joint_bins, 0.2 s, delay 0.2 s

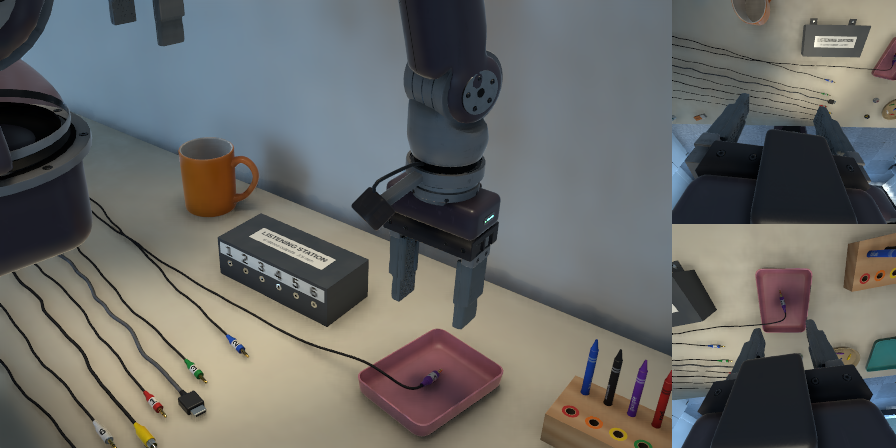R joints 9 38 42 84 0 16 -18, 424 -246 121, 0 0 -100, 17 -99 0, 60. L joints -11 8 18 123 0 31 11, 349 133 325, 0 0 -100, 0 -100 0, 94. Torso joints 816. Camera -55 -641 567, 57 64 -51, 75 -66 0

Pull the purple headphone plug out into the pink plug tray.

done
